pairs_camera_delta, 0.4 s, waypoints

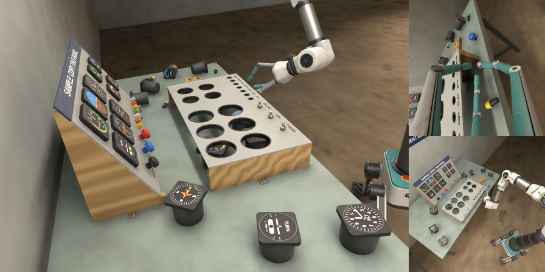R 193 -208 1319, -59 18 79, 42 90 11, 31, tips 0 -21 199, 19 11 199, -19 11 199. Base. Camera 1392, -8 -85 -53

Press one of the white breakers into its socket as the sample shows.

position x=-7 y=+5 z=+5 rotation rx=+1.6 ry=-0.1 rz=-2.0 grip=-14 thumb thumb_x=+0 thumb_y=+2 thumb_z=+0 index index_x=-2 index_y=-2 index_z=+0 middle middle_x=+2 middle_y=-1 middle_z=+1 | base forward=+0 left=+0 turn_left=+0.0
